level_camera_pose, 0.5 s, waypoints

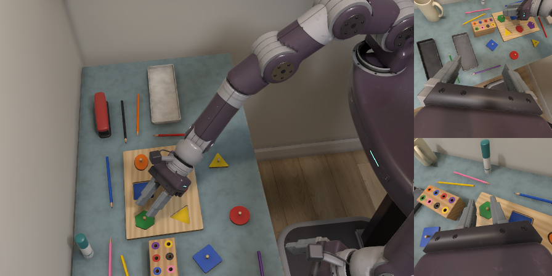R -158 998 542, -61 58 -54, -66 1 75, 33. L 149 834 310, -63 73 25, 36 0 93, 94. Camera 1072, -1 80 61, 100 1 0
R460749385439558446434501575033 L537709328437573525536500593094

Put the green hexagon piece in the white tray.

R457760385439558446434500575023
